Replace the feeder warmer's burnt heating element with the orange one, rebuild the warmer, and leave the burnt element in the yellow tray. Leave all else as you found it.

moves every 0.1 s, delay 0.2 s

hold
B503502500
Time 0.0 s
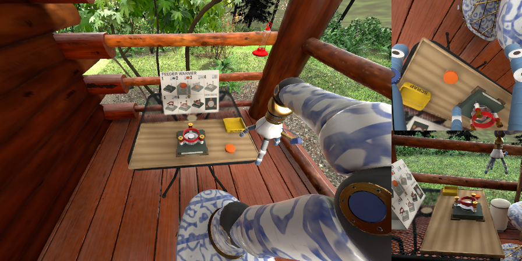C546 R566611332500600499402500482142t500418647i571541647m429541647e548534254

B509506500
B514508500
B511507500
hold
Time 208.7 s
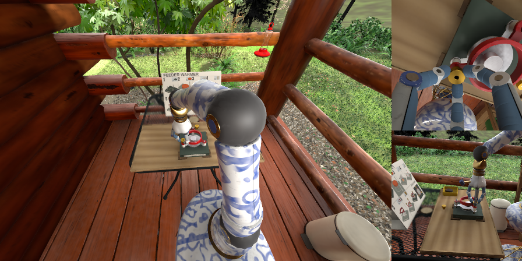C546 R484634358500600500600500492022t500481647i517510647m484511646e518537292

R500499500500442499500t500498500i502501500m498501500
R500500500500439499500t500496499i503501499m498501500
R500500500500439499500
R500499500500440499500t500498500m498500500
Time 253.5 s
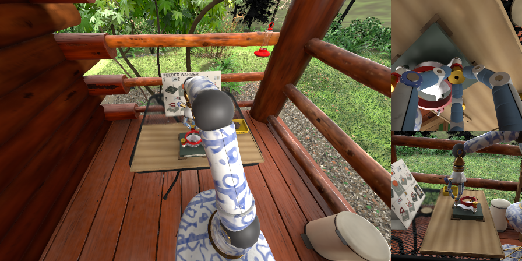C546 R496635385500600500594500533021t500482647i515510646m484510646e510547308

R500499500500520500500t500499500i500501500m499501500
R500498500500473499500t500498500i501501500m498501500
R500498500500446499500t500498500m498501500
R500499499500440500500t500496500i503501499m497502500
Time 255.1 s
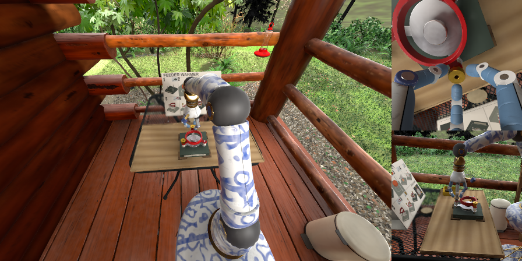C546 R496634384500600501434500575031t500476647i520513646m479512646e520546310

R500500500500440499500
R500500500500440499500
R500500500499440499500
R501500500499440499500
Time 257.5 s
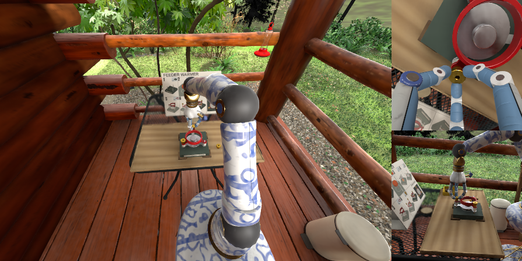C546 R496635385501600500400501500021t500482646i516510646m484509646e523546312

R499499500500561501500
R499499500500560501500
R499499500500560501500e487500496
R499499500501560501500
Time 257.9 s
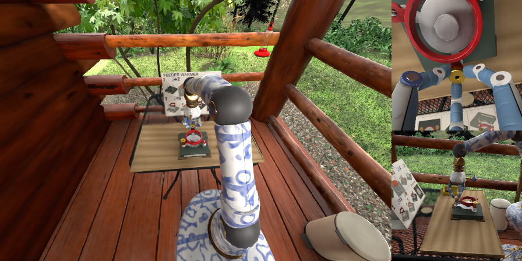C546 R496635385501600500430500571021t500482646i516510646m484509646e520546311

R499499500501560501500
R499499500501560501500i489492494m512495494
R499499500500561501500
R500499500500561501500
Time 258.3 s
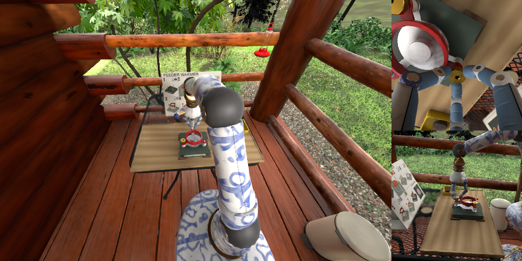C546 R496635384500600500511500599021t500482646i516510646m484509646e515546309

R500499501500560500500
R500499501501560500500
R500499501501560500500
R500499500501560500500
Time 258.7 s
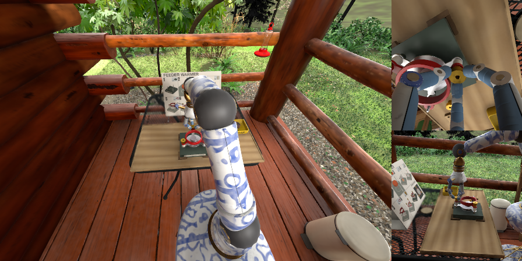C546 R496635384500600500590500543021t500482646i517509646m485510646e510547308

R500500500500561500500
R501500500500561501500
R501499500500560501500t500509496m509492495
R501499500500560500500i486494493
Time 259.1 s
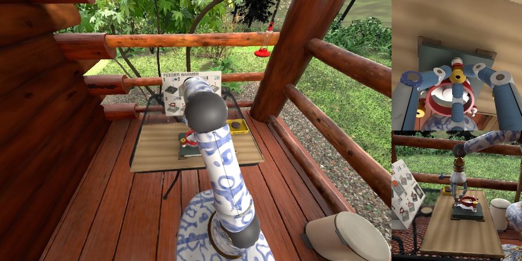C546 R496635385500600500590500456021t500482646i517509646m486511646e505548307

R501500500500559500500
R500499499500540500500i486498494m508491495
R500499499500517500500t500508497i488501496m506490496
Rt500507497i488502496m504490496
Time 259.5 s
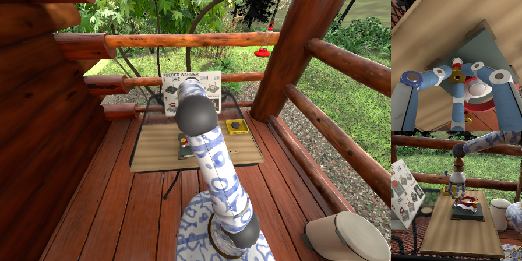C546 R496635385500600500534500406020t500482646i518505646m486512646e501549306

Rt500508497i487502496m505489496
Rt500507497i488500496m506493496
Rt500503499i495500499m502496499
Rt500499500i501500500m500501500
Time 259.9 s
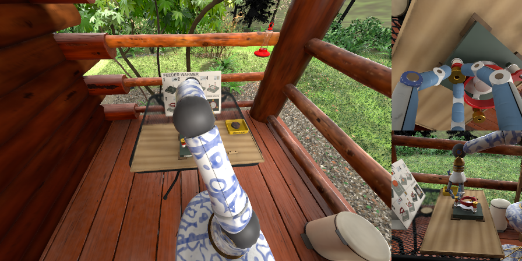C546 R496635385500600500519500402021t500482647i518506646m486512646e500550306

Rm499500500
Rt500498500i501502500m498501500
Rt500498500i501502500m498501500
Rt500495500i503503500m496502500
Ri503505500m496501500
Ri502505500m496500500
Ri500504500m497499500
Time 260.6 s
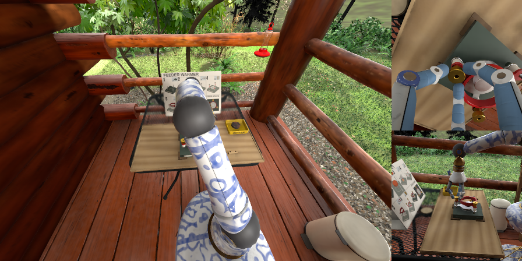C546 R496635385500600500519500402029t500477647i521507646m483514646e500549306

R500499500i500502500m497499500
R500492500500498500500t500497499i502502500m496500500
R501482499500494500500
R507476496500479499500
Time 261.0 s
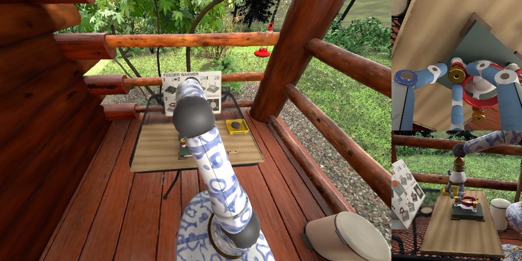C546 R496633384500600500520500402035t500475647i522512646m478513646e500549306

R514473492500460499500
R523480488500449500500
R529489484499446500500
R532497482499446499500
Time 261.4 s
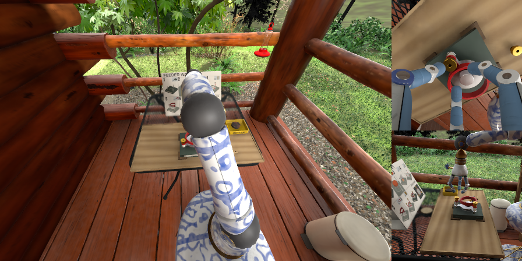C546 R500624382501600501558500418039t500472646i524513646m476513646e505546303

R533501481500446499500
R533505481500446499500
R532508482499447499500
R531512483499447499500
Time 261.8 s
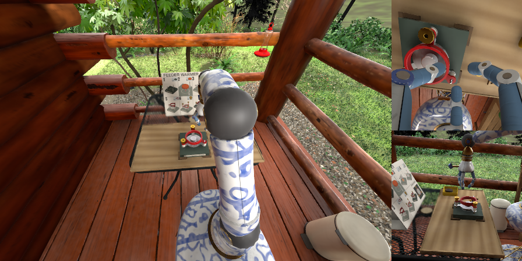C546 R514623374500600501599500485039t500472646i524513646m476513646e516539296

R529516484499446499500
R525522486500446499500
R522527488500446499500
R517531491499446499500
